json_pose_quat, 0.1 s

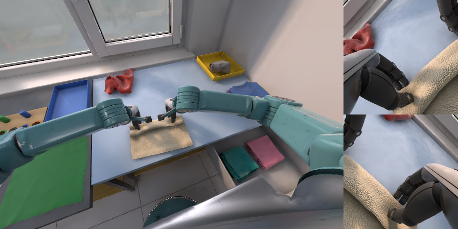R 505 -133 729, -9 6 -99, 99 -5 -9, 19, tips 15 29 124, 21 63 125, 4 62 125. L 522 17 729, -10 -3 -99, -98 16 10, 17, tips 15 -31 125, 21 -62 126, 4 -63 126. Base. Head -20 54. Camera 202 -25 1203, 55 -20 -81, -34 -94 0
{"right": {"position": [0.505, -0.133, 0.729], "rotation": [0.053, -0.724, -0.687, 0.012], "gripper": 0.019, "thumb": [0.015, 0.029, 0.124], "index": [0.021, 0.063, 0.125], "middle": [0.004, 0.062, 0.125]}, "left": {"position": [0.522, 0.017, 0.729], "rotation": [0.050, 0.649, -0.759, -0.020], "gripper": 0.017, "thumb": [0.015, -0.031, 0.125], "index": [0.021, -0.062, 0.126], "middle": [0.004, -0.063, 0.126]}, "base": [0.000, 0.000, 0.000], "head": [-0.351, 0.951]}

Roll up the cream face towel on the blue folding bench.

{"right": {"position": [0.503, -0.133, 0.727], "rotation": [0.045, -0.725, -0.688, 0.002], "gripper": 0.010, "thumb": [0.015, 0.033, 0.125], "index": [0.021, 0.059, 0.125], "middle": [0.004, 0.057, 0.125]}, "left": {"position": [0.520, 0.017, 0.727], "rotation": [0.042, 0.650, -0.759, -0.011], "gripper": 0.006, "thumb": [0.015, -0.037, 0.125], "index": [0.021, -0.056, 0.126], "middle": [0.004, -0.057, 0.126]}}
